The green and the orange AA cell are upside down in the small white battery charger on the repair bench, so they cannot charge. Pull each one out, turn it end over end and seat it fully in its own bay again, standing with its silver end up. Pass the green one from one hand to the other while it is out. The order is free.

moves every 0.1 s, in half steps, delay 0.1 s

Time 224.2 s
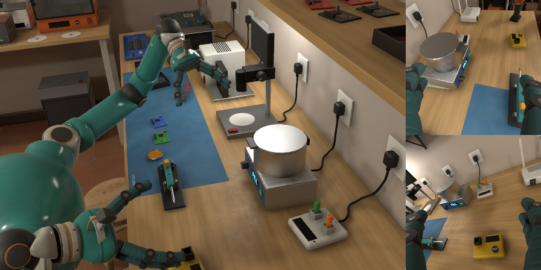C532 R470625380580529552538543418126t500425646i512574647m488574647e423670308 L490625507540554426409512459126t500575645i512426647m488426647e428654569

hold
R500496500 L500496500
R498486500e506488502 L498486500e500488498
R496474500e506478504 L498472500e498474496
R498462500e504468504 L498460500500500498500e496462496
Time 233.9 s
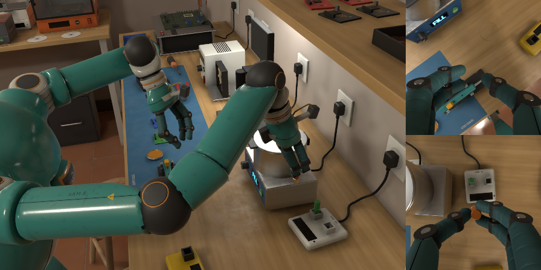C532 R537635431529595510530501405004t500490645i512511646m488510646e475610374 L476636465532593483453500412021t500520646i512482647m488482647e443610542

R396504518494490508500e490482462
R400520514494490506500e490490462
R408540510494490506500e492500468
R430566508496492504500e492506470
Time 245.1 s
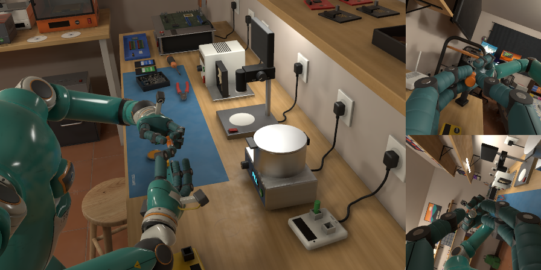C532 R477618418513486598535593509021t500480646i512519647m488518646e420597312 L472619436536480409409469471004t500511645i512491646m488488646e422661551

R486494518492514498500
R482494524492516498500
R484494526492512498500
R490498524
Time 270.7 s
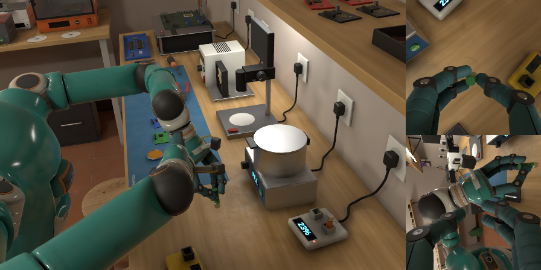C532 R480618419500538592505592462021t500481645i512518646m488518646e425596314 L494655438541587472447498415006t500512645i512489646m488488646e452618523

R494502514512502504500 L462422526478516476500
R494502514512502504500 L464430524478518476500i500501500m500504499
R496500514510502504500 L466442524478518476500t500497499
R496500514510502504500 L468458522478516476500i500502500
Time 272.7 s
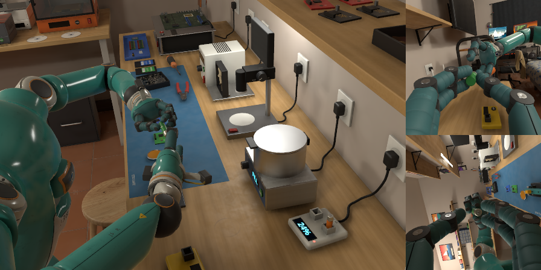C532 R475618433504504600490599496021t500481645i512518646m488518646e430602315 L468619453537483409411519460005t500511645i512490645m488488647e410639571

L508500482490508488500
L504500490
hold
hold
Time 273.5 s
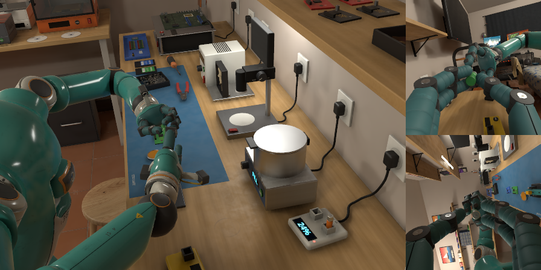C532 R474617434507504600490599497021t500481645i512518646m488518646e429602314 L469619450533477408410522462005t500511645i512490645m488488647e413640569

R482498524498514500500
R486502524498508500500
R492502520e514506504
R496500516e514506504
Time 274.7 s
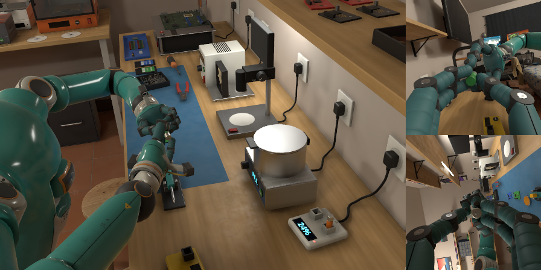C532 R470617440515505599490599496016t500484646i512517647m488517647e431603315 L469619450533477408410522462005t500511645i512490645m488488647e413640569

Ri500494500m500494500
Ri500495499
hold
Rt500503500i500495498m500496499
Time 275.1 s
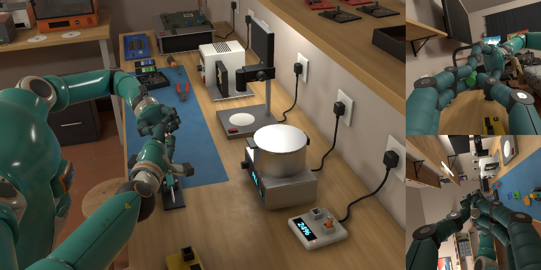C532 R470617440515505599490599496007t500488646i512512648m488512647e431603315 L469619450533477408410522462005t500511645i512490645m488488647e413640569

Rt500504499i500493497m500494498 Li500500501m500505498
Rt500506499i500492497m500493498
Rt500507498i500492497m500493497
Rt500508497i500492497
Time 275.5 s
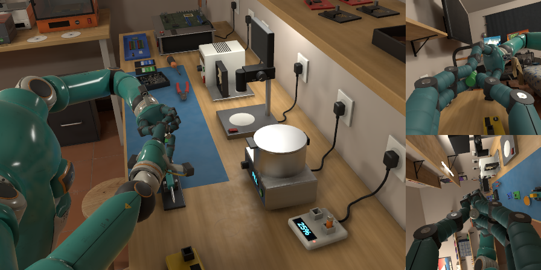C532 R470617440515505599490599496005t500488647i512509647m488509647e431603315 L469619450533477408410522462005t500511645i512490646m488488647e413640569

Rt500509495m500495497
Lt500499499i500501499m500504498
Lt500499500i500501500m500501500
Lt500501500i500499500m500499500
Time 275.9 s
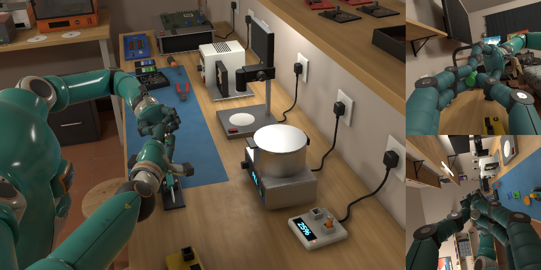C532 R470617440515505599490599496004t500489645i512509646m488510646e431603315 L469619450533477408410522462005t500511645i512490646m488488647e413640569

Lt500502500i500497500m500498500
Lt500504500i500496500m500497500
Lt500505500i500495500m500496500
Lt500506500i500494500m500494499
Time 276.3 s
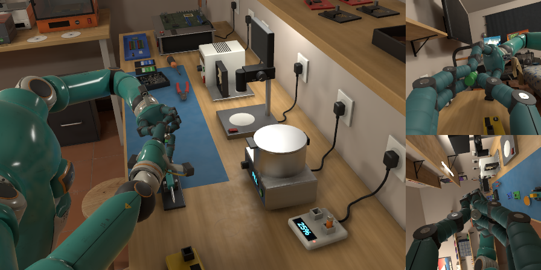C532 R470617440515505599490599496003t500489645i512509646m488510646e431603315 L469619450533477408410522462012t500515645i512487646m488485647e413640569

Li500495500
Lm500498500
hold
hold
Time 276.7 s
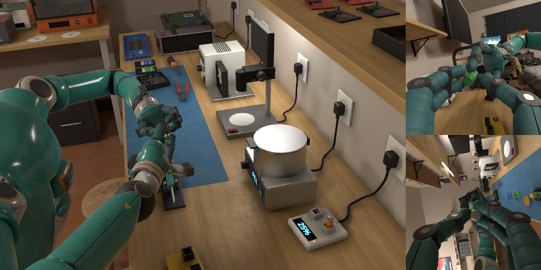C532 R470617440515505599490599496003t500489645i512508646m488510646e431603315 L469619450533477408410522462020t500519645i512482646m488481646e413640569

hold
R502500492 L498500508
R504500484 L496500516
R504500474 L494500524
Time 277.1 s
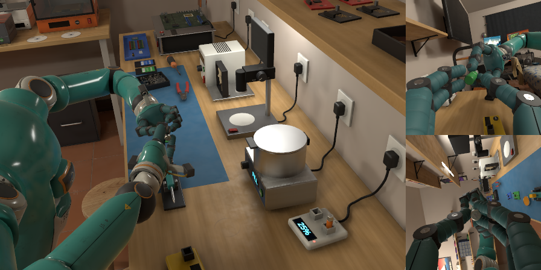C532 R471617439515505599490599496003t500489645i512508646m488510646e429601315 L468619452533477408410522462020t500519645i512482646m488481647e412638570

R508500466 L494502530
R520504478492498498500 L494502522
R532508494482498496500 L496500512
R542510500478498494500 L500500506
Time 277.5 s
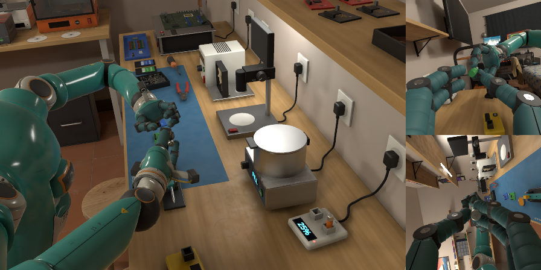C532 R474618434514509599491599492003t500489645i512508646m488510646e426599314 L467619457533477408410522462020t500519645i512482646m488481647e408634573

R546512502476496492500 L500500506
R548514502472496492500 L498500508
R554516502468496492500 L498500510
R560518502464496490500 L498500510
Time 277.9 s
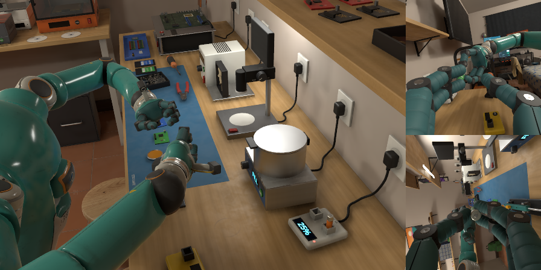C532 R484621434513527595497596473003t500489645i512508646m488510646e433600317 L467619458533477408410522462020t500519645i512482646m488481647e407633574

R562518502462496490500e548484536 L498500510
R562518502464496490500 L498500510
R560516502466496490500 L498500510
R560518502464496490500 L498500510
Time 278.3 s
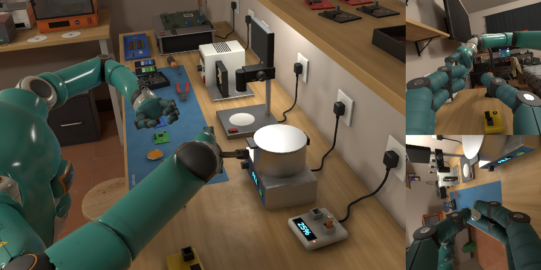C532 R499626435512554584506584445003t500490645i512508646m488510646e446597327 L466619461533477408410522462020t500519645i512482646m488481647e404630576

R560516502464496490500 L498500510
R560518504464496490500 L498500510
R558518504466496490500 L498500508
R558518504466496488500e540482560 L498500506
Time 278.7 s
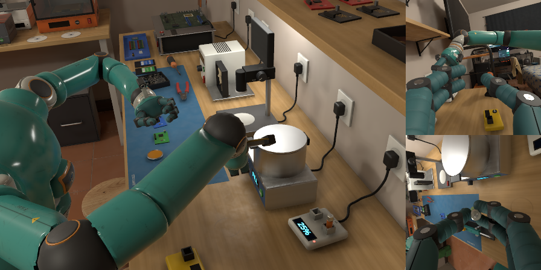C532 R511630435514571569513568428003t500490645i512508646m488510646e454595335 L466619462533477408410522462020t500519645i512482646m488481647e403629576

R560518504464496488500e538478566 L498500506
R560520504464496490500e538482572
R560528506466494490500e536492572
R560538504466494490500e532496572
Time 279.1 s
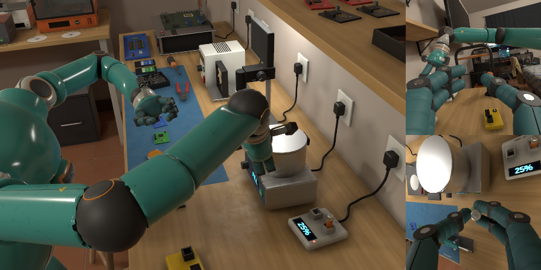C532 R524635435518585549520545413003t500490645i512508646m488510646e462591349 L465619463533477408410522462020t500519645i512482646m488481647e402628577

R560546504466496488500
R560558506464496488500
R560562506464496490500
R558562504466496490500
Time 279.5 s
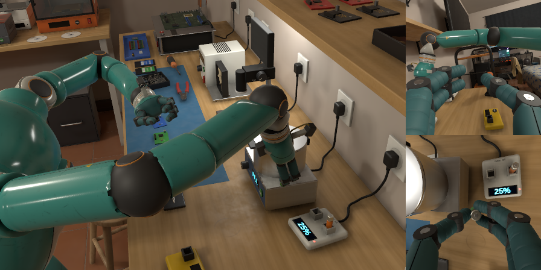C532 R537646436523594526527519406003t500489645i512508646m488510646e469592366 L465619463533477408410522462020t500519645i512482646m488481647e402628577

R552554504472496490500 L500500500
R542544504478496492500
R530532502482498494500
R518522500488500496500
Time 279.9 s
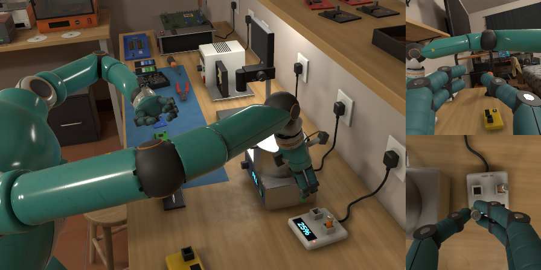C532 R548657436528596506530497405003t500489645i512508646m488510646e474599385 L466619463533477408410522462020t500519645i512482646m488481647e402628577

R508510500
hold
hold
R512506504500500498500
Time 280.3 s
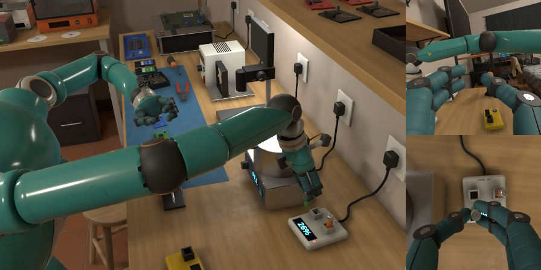C532 R550658436529596504530495405003t500489645i512508646m488510646e474600387 L465619463533477408410522462020t500519645i512482646m488481647e402628577

R524512506500498496500
R526516506502498494500
R524514504
R514514502
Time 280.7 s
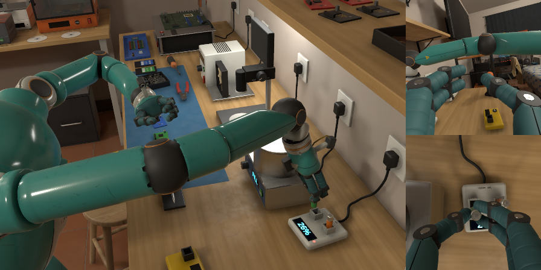C532 R555661437532595505530495405003t500489645i512508646m488510646e475603391 L466619463533477408410522462020t500519645i512482646m488481647e402628577

R506514502500500498500
R502508502
hold
hold
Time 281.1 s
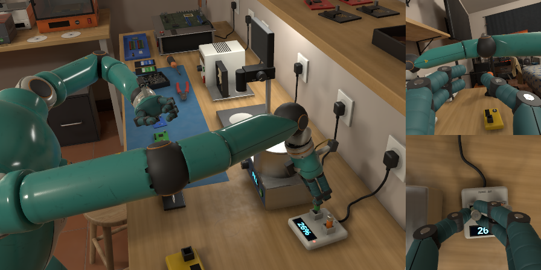C532 R556663437533594505530495405003t500489645i512508646m488510646e475605392 L466619463533477408410522462020t500519645i512482646m488481647e402628577

R500504500
R500508500
R500512500
R500512500
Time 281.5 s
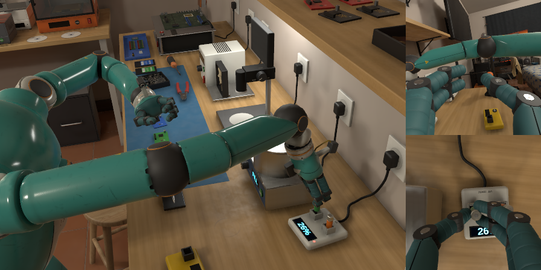C532 R556665437533594505530495405003t500489645i512508646m488510646e475605392 L466619463533477408410522462020t500519645i512482646m488481647e402628577

hold
hold
hold
R500508500
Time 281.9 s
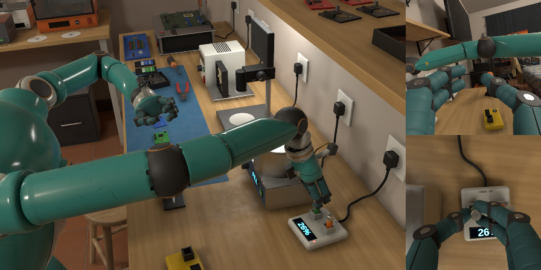C532 R556666437533594505530495405003t500489645i512508646m488510646e475606392 L465619463533477408410522462020t500519645i512482646m488481647e402628577

R500516500
R500518500
R500514500
hold
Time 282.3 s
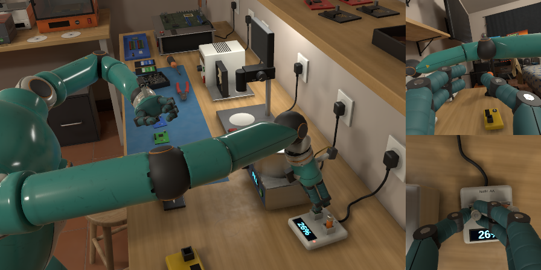C532 R556669437533594505530495405003t500489645i512508646m488510646e475607392 L466619463533477408410522462020t500519645i512482646m488481647e402628577

hold
hold
Rt500494499i500505499m500505499
R500500500t500495498
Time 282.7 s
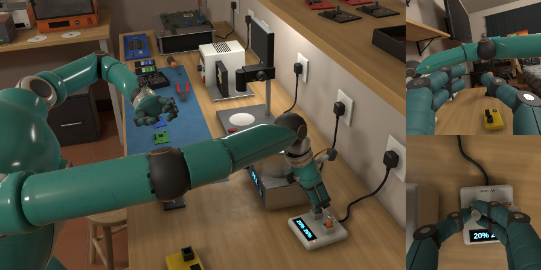C532 R556669437533594505530495405003t500489645i512508646m488510646e475608392 L466619463533477408410522462020t500519645i512482646m488481647e402628577

Rt500495498
Rt500492500i500506500m500506500
Rt500494502i500507501m500506501
Rt500496502m500504501
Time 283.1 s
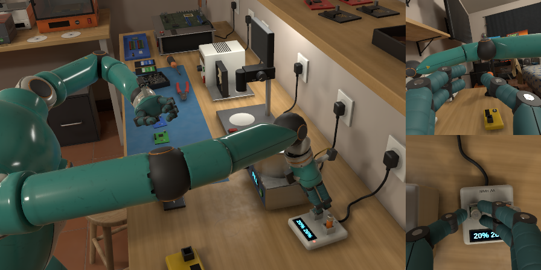C532 R556669437533594505530495405019t500480644i512516646m488517646e475608392 L466619463533477408410522462020t500519645i512482646m488481647e402628577

hold
Rt500500501
hold
hold
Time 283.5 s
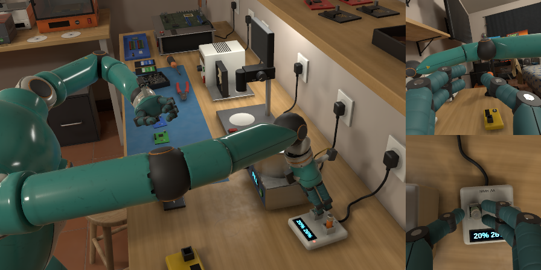C532 R556669437533594505530495405023t500479645i512519646m488519646e475608392 L465619463533477408410522462020t500519645i512482646m488481647e402628577

hold
R500486500t500496500i500505500m500505500
R500472500t500489500i500512500m500511500
R500456500
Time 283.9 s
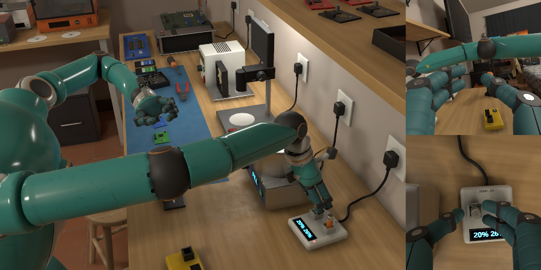C532 R556667437533594505530495405027t500477646i512521646m488521646e475607392 L466619463533477408410522462020t500519645i512482646m488481647e402628577

R498450500
R486454498502500500500i500503500
R472460496
R458456490504500498500
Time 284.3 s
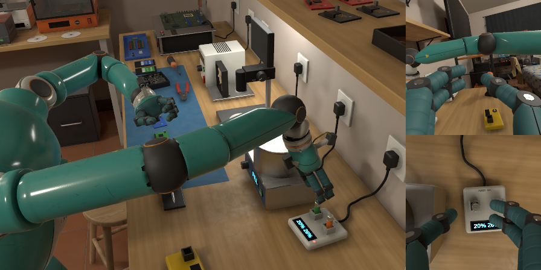C532 R553658437533594506530496405045t500468646i512530646m488530646e474602390 L466619463533477408410522462020t500519645i512482646m488481647e402628577

R448446490504500498500
R444444490504500498500e480450440
R444444492504500500500e478452450
R450450490504500500500e480460458
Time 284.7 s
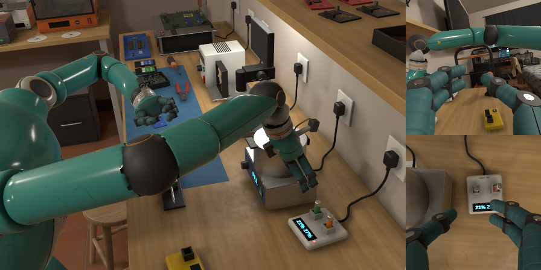C532 R542646435535593509530497405045t500468646i512530646m488530646e471592377 L465619463533477408410522462020t500519645i512482646m488481647e402628577

R460458492504500500500
R470470494
R478478498502500500500
R488488500
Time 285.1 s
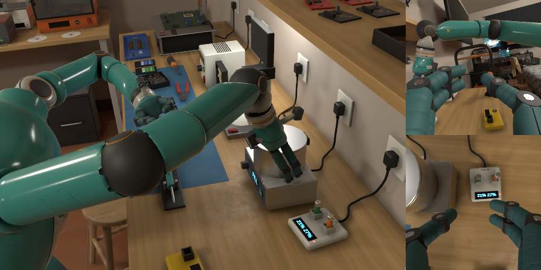C532 R534638434536593511530500405045t500468646i512530646m488530646e467585369 L465619463533477408410522462020t500519645i512482646m488481647e402628577

hold
R500500500
hold
hold
